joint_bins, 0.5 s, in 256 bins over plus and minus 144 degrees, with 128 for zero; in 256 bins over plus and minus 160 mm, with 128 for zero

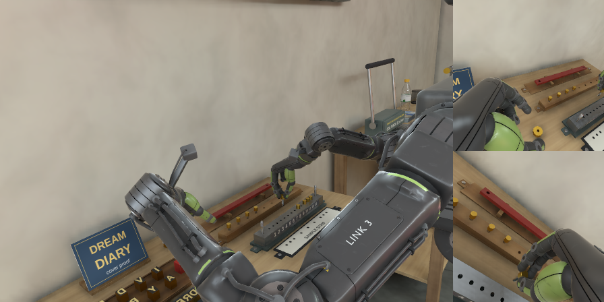R joints 52 22 -61 109 21 -95 63, 497 -43 94, 5 0 -100, 100 1 5, 3, tips 15 38 124, 24 57 125, 6 55 125, -10 40 59, -21 40 53. L joints 23 63 -11 95 107 -67 8, 469 304 184, -16 -69 -70, -97 23 0, 24, tips 15 -19 124, 15 -75 125, 6 -43 75, -10 -40 66, -21 -39 60. Torso joints 430. Base. Camera -66 756 538, 67 -68 -29, -73 -68 -8

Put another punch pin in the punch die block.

126 129 127 132 126 126 130 0 129 129 128 127 126 128 128 127 128 127 129 127 128 129 126 128 128 128 128 128 128 128 66 128 128 128 128 128 128 128 128 128 128 128 128 128 128 128 128 128 128 128
